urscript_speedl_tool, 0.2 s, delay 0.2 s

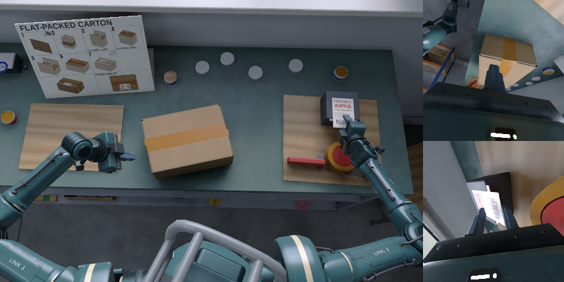R 470 1171 439, 5 63 77, -4 77 -63, 36. L -254 1074 290, 48 87 9, -20 1 98, 0. Base. Camera 1265, 0 95 30, 100 0 0

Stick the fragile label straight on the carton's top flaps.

speedl(in_tool([0.000, -0.003, 0.000, 0.00, 0.00, 0.00]), a=5) # right
rq_move(172) # right
speedl(in_tool([0.000, 0.000, 0.000, 0.00, 0.00, 0.00]), a=5) # left
rq_move(255) # left
set_base([0.000, 0.000, 0.00])
